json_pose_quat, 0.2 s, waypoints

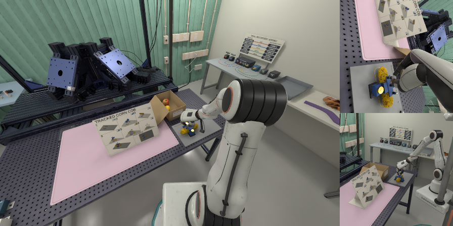R 607 -4 129, 30 -15 -94, 38 92 -3, 3, tips 21 49 176, 23 82 178, 9 64 89, -15 61 79, -31 59 72. Base. Camera 23 154 848, 71 -2 -70, -3 -100 0
{"arm": {"position": [0.607, -0.004, 0.129], "rotation": [0.164, 0.190, 0.967, -0.048], "gripper": 0.003, "thumb": [0.021, 0.049, 0.176], "index": [0.023, 0.082, 0.178], "middle": [0.009, 0.064, 0.089], "ring": [-0.015, 0.061, 0.079], "little": [-0.031, 0.059, 0.072]}, "base": [0.000, 0.000, 0.000]}

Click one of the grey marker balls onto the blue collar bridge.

{"arm": {"position": [0.608, -0.003, 0.128], "rotation": [0.167, 0.190, 0.966, -0.049], "gripper": 0.001, "thumb": [0.025, 0.074, 0.168], "index": [0.026, 0.059, 0.169], "middle": [0.009, 0.064, 0.090], "little": [-0.030, 0.059, 0.074]}}
